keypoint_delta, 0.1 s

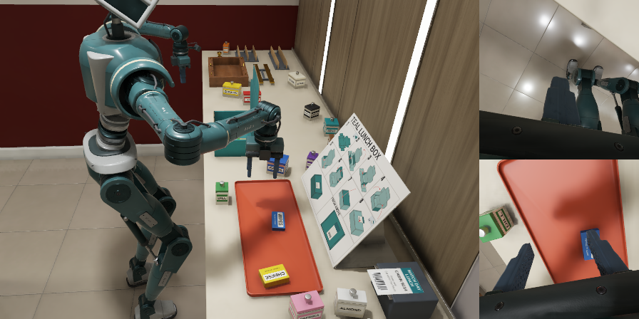R 87 723 996, -2 100 -1, 100 2 -2, 69. L -241 707 1683, 1 100 0, 40 0 -92, 0. Base. Camera 1678, 1 56 83, 100 -2 0

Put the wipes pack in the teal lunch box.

R531502444505500499496500496 L500500500 B500500500
